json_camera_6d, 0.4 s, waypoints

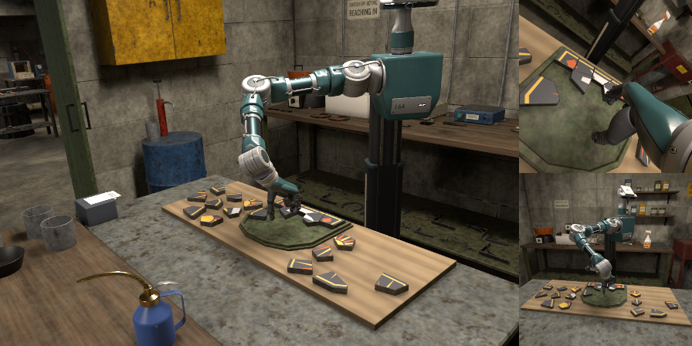R 75 124 1339, 6 94 32, 83 -22 50, 66, tips 15 6 125, 23 87 126, 6 87 125, -10 40 66, -21 39 60. Base. Camera 636, -6 -95 -32
{"arm": {"position": [0.075, 0.124, 1.339], "rotation": [-0.549, -0.243, 0.800, 0.834, -0.223, 0.505], "gripper": 0.066, "thumb": [0.015, 0.006, 0.125], "index": [0.023, 0.087, 0.126], "middle": [0.006, 0.087, 0.125], "ring": [-0.010, 0.040, 0.066], "little": [-0.021, 0.039, 0.060]}, "base": [0.000, 0.000, 0.000]}

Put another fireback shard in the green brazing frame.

{"arm": {"position": [0.147, 0.152, 1.242], "rotation": [-0.121, -0.310, 0.943, 0.991, -0.091, 0.098], "gripper": 0.067, "thumb": [0.015, 0.006, 0.125], "index": [0.024, 0.088, 0.126], "middle": [0.006, 0.088, 0.125], "ring": [-0.010, 0.040, 0.066], "little": [-0.021, 0.039, 0.060]}, "base": [0.000, 0.000, 0.000]}
